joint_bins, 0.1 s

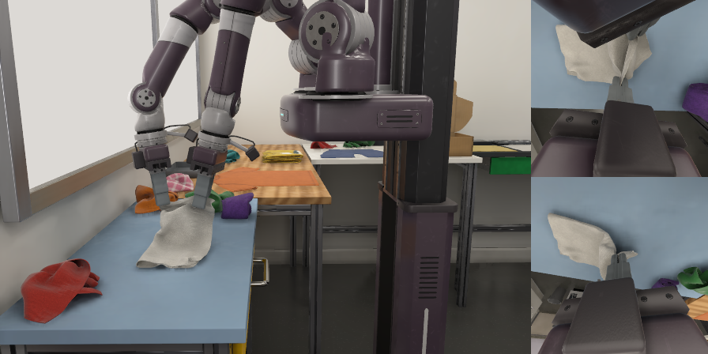R joints -29 42 42 65 7 37 -1, 418 26 899, -12 2 -99, 40 -92 -7, 2. L joints -34 -2 88 79 -65 10 88, 331 45 897, 24 1 -97, -17 -98 -6, 2. Torso joints 807. Base. Camera 183 993 1136, 0 -98 -19, -100 0 -1

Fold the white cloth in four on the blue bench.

124 134 124 121 128 133 133 8 137 124 129 131 123 126 125 9 128 128 128 128
